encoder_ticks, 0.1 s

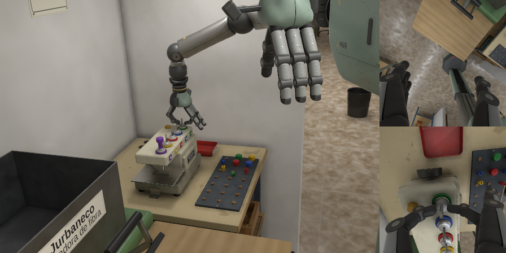R joints 78 59 -110 46 -63 16 -69, 506 -639 192, 0 0 -100, -88 48 0, 18, tips 0 -20 129, 23 88 141, 0 15 131, -23 89 140. L joints -17 140 38 112 -78 47 -128, 443 300 624, 0 0 -100, 0 -100 0, 126, tips 0 76 145, 23 -74 147, 0 -74 147, -23 -74 147. Torso joints 923. Base. Camera 678 895 803, -12 -92 -37, -99 16 -7
2937,2720,797,2575,1328,2225,1262,18,0,-20,129,23,88,141,0,15,131,-23,89,140,1854,3638,2485,3327,1157,2584,596,126,0,76,145,23,-74,147,0,-74,147,-23,-74,147,923,0,0,2048

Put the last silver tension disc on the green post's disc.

2933,2716,797,2568,1332,2227,1262,21,0,-21,129,23,90,140,0,17,131,-23,89,141,1854,3637,2485,3327,1157,2584,596,126,0,76,145,23,-74,147,0,-74,147,-23,-74,147,923,0,0,2048
